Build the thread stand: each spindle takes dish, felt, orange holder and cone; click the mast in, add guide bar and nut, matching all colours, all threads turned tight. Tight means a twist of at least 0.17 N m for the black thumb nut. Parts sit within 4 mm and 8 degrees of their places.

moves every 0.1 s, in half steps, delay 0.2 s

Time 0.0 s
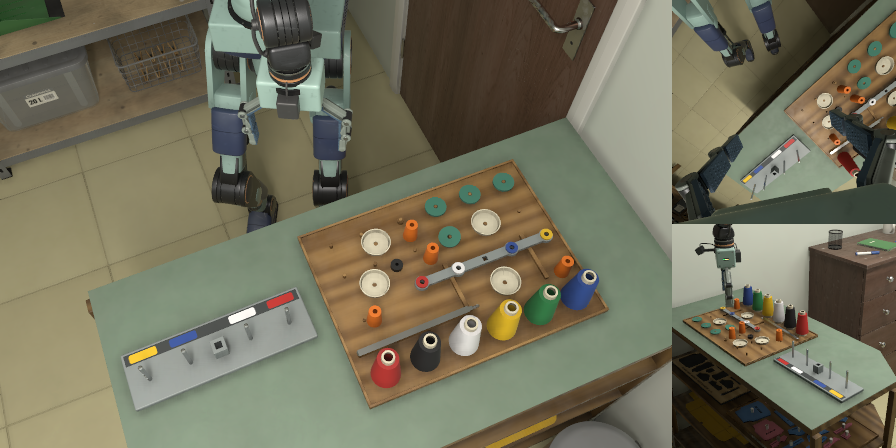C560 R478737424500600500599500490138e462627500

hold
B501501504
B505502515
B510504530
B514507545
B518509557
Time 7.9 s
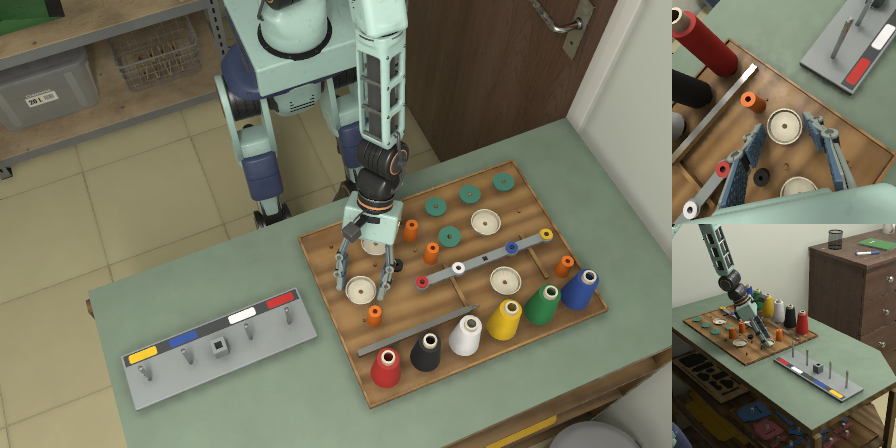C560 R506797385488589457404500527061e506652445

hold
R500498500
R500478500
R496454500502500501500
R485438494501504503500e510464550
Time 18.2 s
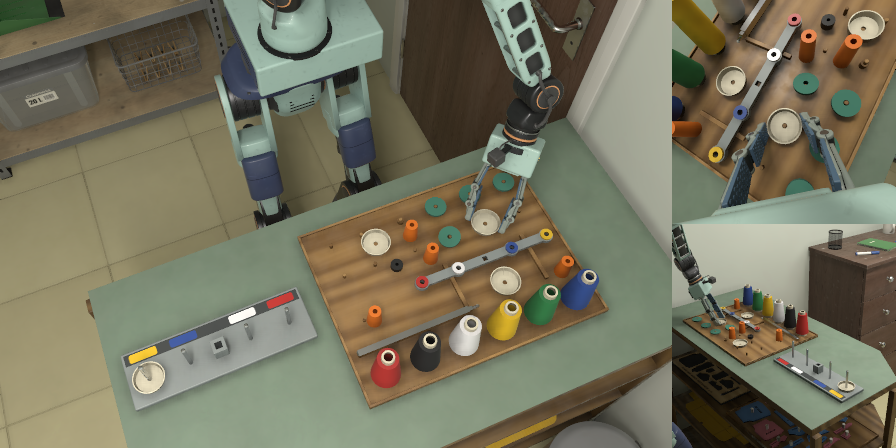C560 R569797421480589459410500543057e538661467

R498474499
R493452496
R472438485502504501500
R445440472502506501500
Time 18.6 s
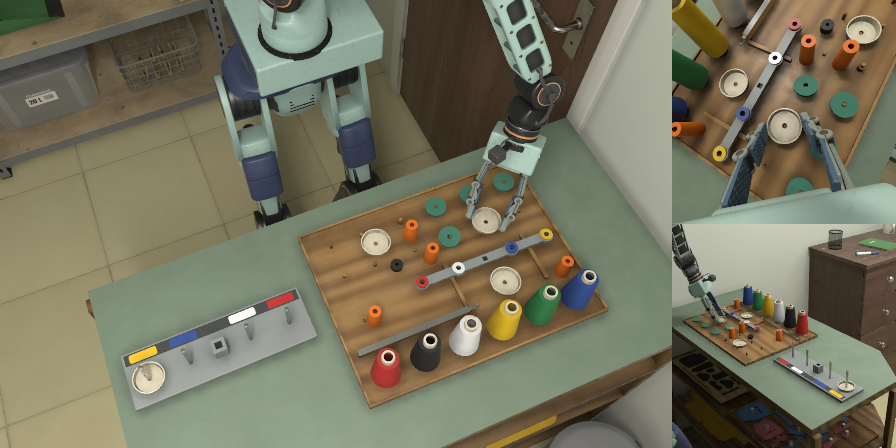C560 R569793421480589459410500543056e536659467

R424452460500506500500
R410470456500508500500
R404482450502510501500
R406488451502510501500
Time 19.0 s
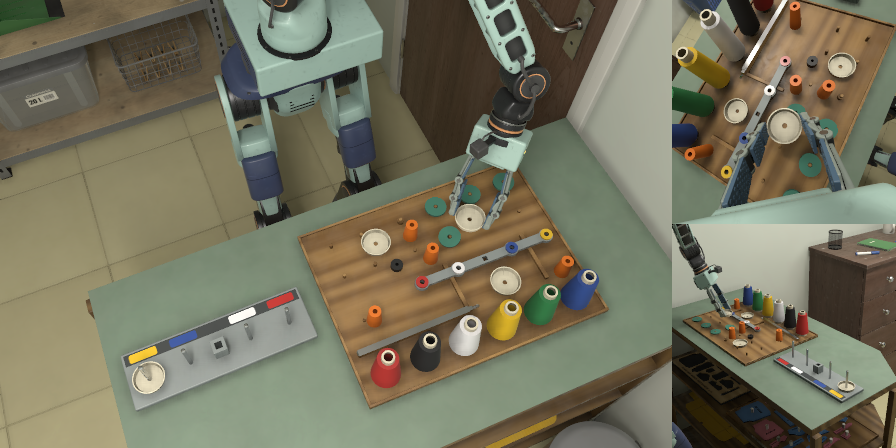C560 R556782414479589460411500546056e526649467

R404490450499510502500
R403492452499508502500
R404492450500508500500
R404490450500510500500
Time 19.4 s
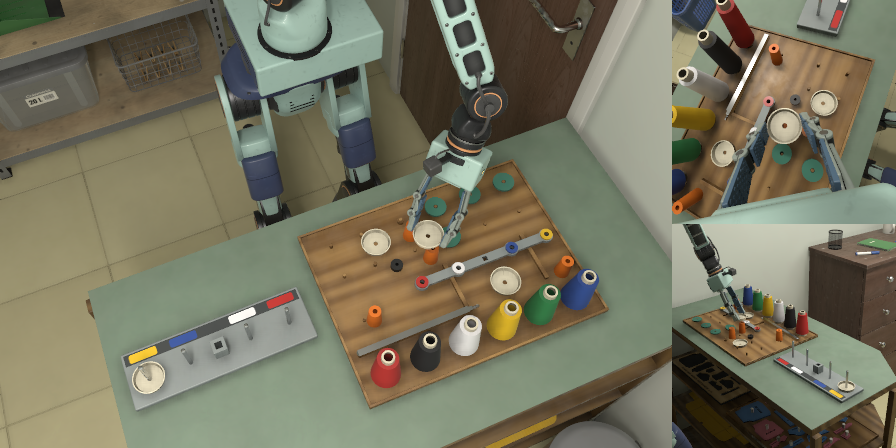C560 R538779405476590463415499552056e516644463

R402490449500510500500
R404492450499510502500
R406492451499508502500
R404490450500508500500
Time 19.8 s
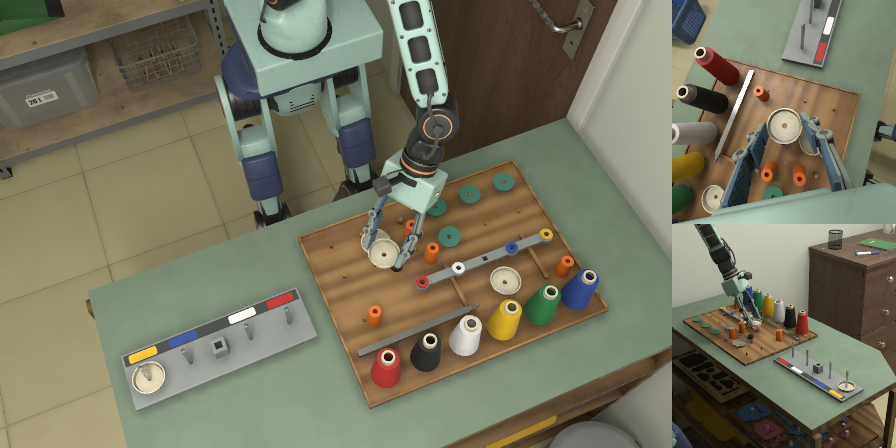C560 R514777393474590465419499558056e506641459

R402490449500510500500
R402490449500510500500
R406490451499508502500
R403490452499508502500
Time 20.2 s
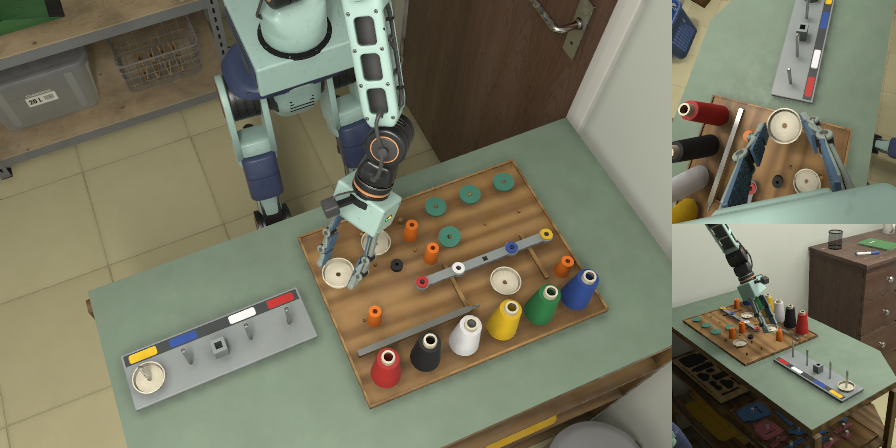C560 R493775382471590467423499564056e497641455

R401490451497510501500
R404490450498510499500
R404490450500508500500
R404490450499508502500
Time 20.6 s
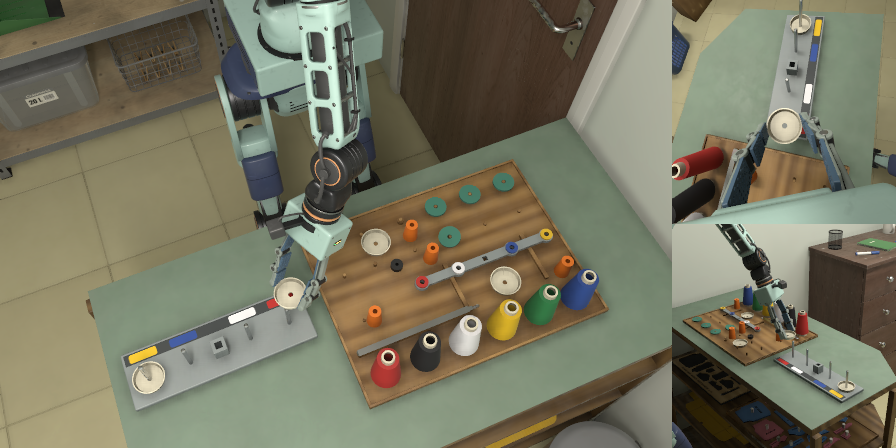C560 R472773372469590469428499569056e487642449

R404492450499508502500
R403492452499510502500
R404492450497508501500
R406494451497508501500
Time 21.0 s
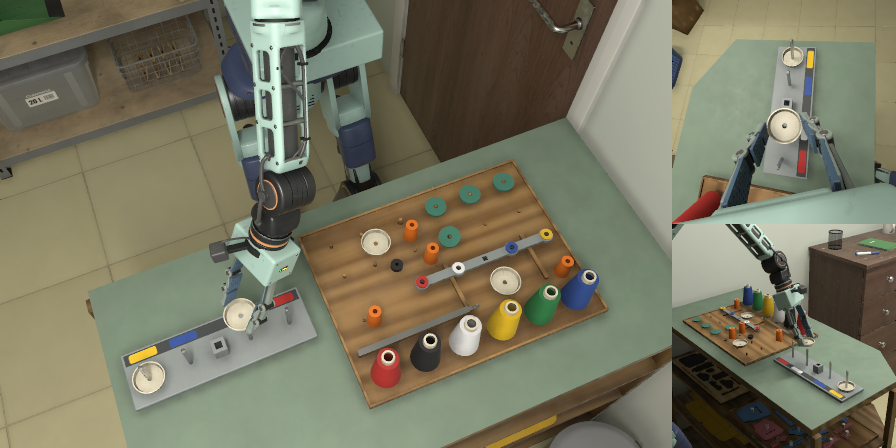C560 R451771361467590471432498573056e476645444

R417504457497508501500
R431516464499506502500
R459522479
R484520492
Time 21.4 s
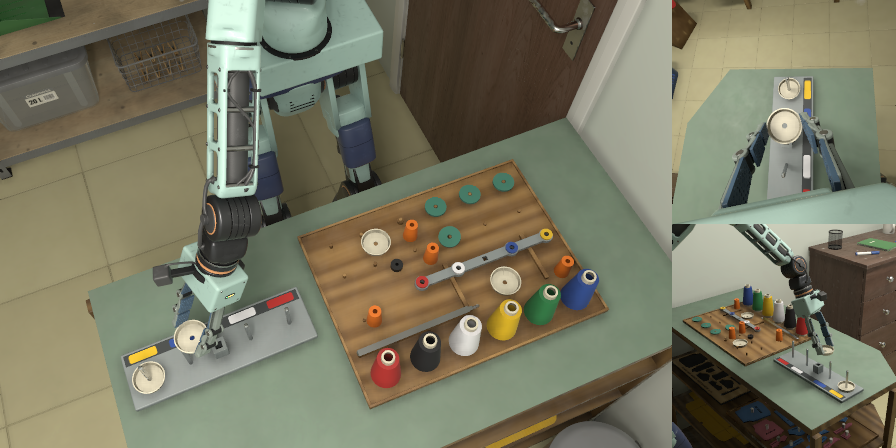C560 R432772351465590473437499578056e465651438

R498512499497500501500
hold
hold
hold
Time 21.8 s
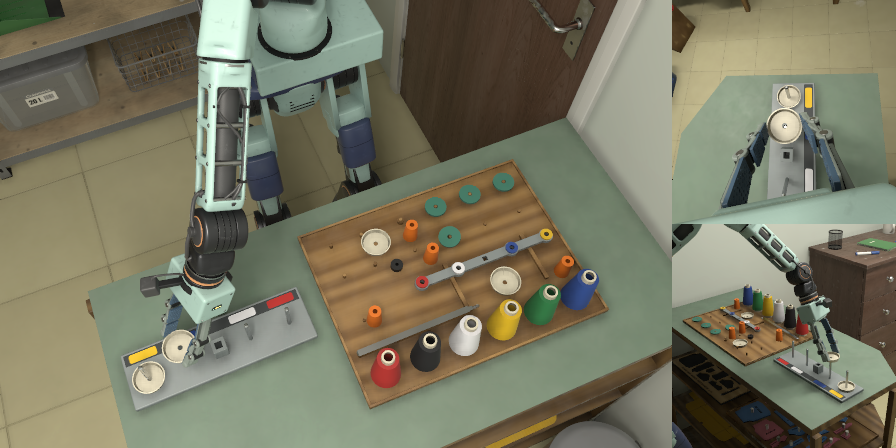C560 R428775349464589472438499578056e463655434

hold
R501508498501500498500
R501516498
R500522500
R500524500
R502534501
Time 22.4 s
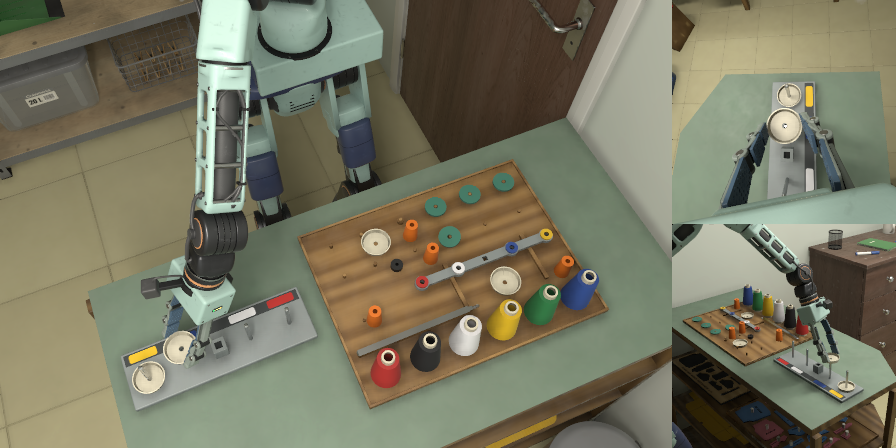C560 R428777349465590473438499578056e462656434

R500548500
R500560500
R500562500
R500548500
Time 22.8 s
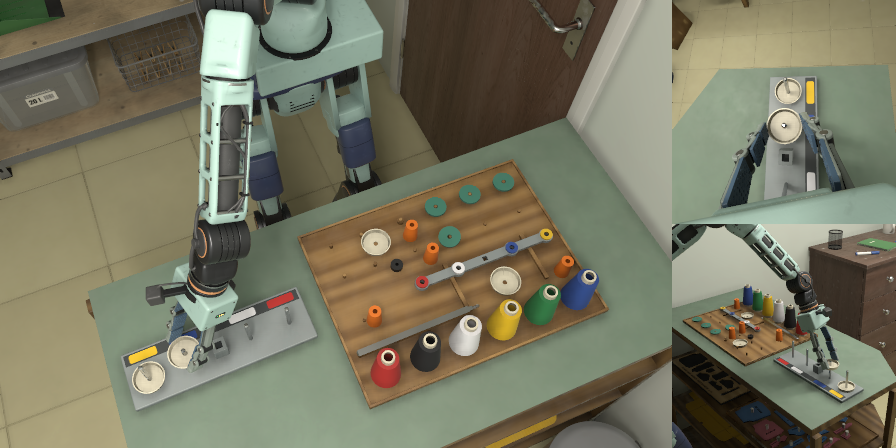C560 R429784349465590473438499578056e463660430

R500532500
R500514500
hold
hold
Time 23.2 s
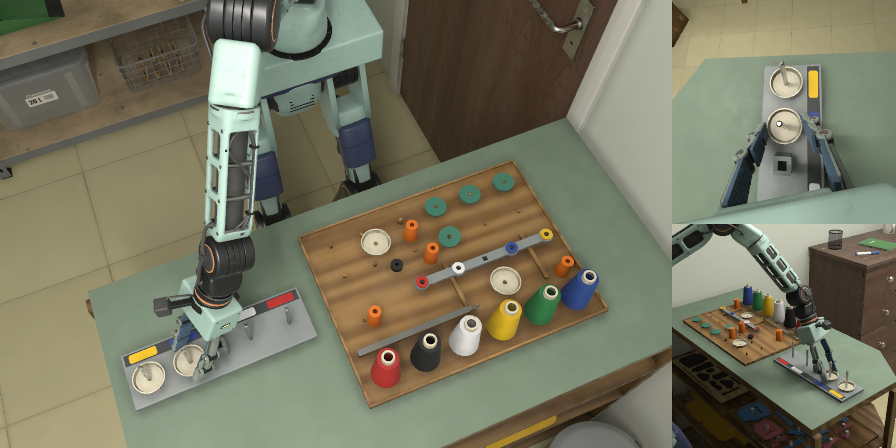C560 R429795349465590473438499578056e465666426

R500502500500502500514
hold
hold
hold
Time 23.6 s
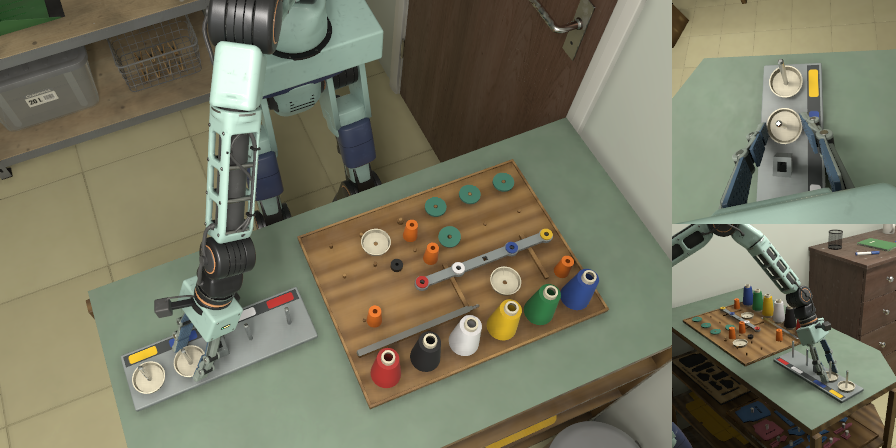C560 R429796349465590473438500578057e465667425

hold
hold
R500486500
R500462500
R507434504500498500500
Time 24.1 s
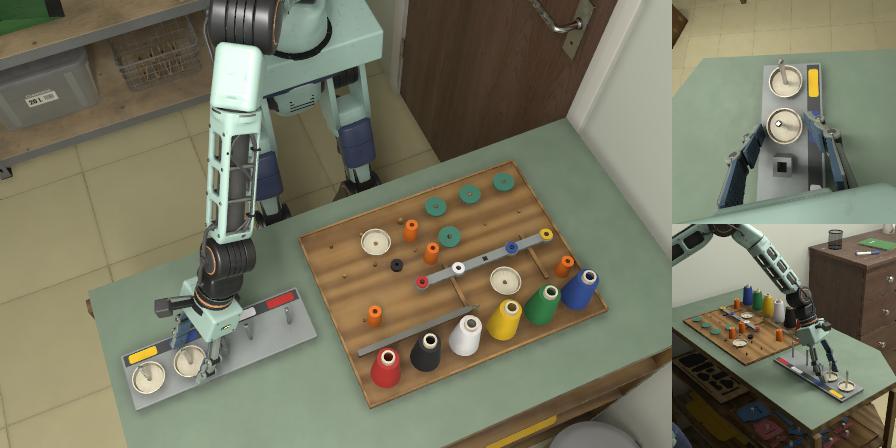C560 R429796349465590473438499579070e465667425

R523414507502496501500
R547414513503492499500
R571428519501490498500
R586452524501488498500
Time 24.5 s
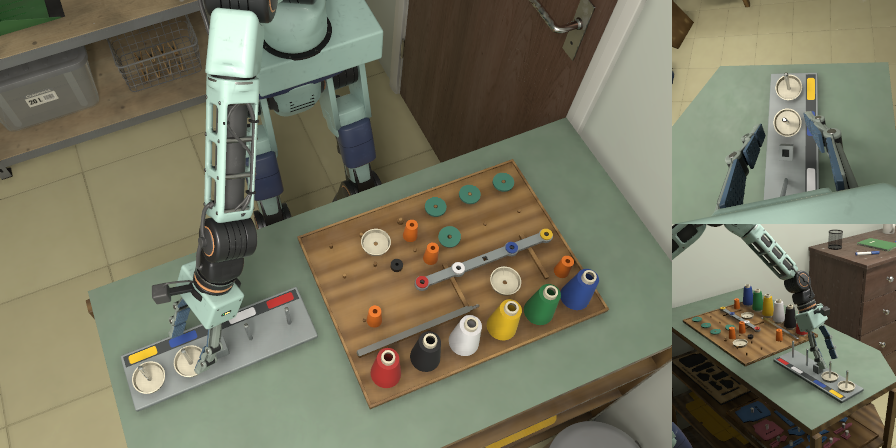C560 R432780350465589472436499577070e465658431

R599474526503486499500
R603492526503484499500
R605506527503484499500
R604512529503486499500
